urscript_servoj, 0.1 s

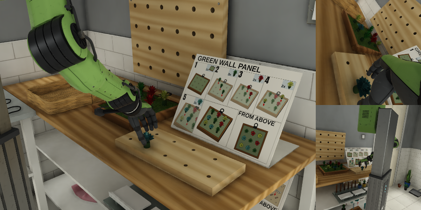R joints -42 30 99 -13 9, 249 -335 76, 17 -24 -96, 96 27 10, 65, tips 15 6 125, 21 85 125, 4 86 125, -12 86 121. Torso joints 890. Base. Camera -603 -776 549, 84 39 -36, 41 -91 -4
servoj([-0.7258, 0.5201, 1.7339, -0.2224, 0.1493])
rq_move(83)
set_thumb([0.015, 0.006, 0.125])
set_index([0.021, 0.085, 0.125])
set_middle([0.004, 0.086, 0.125])
set_ring([-0.012, 0.086, 0.121])
set_torso([0.890])
set_base([0.000, 0.000, 0.0000])

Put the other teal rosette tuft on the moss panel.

servoj([-0.6776, 0.4674, 1.6515, -0.2004, 0.1148])
rq_move(102)
set_thumb([0.015, 0.009, 0.125])
set_index([0.021, 0.080, 0.125])
set_middle([0.004, 0.081, 0.125])
set_ring([-0.012, 0.081, 0.121])
set_base([0.000, 0.000, -0.0003])
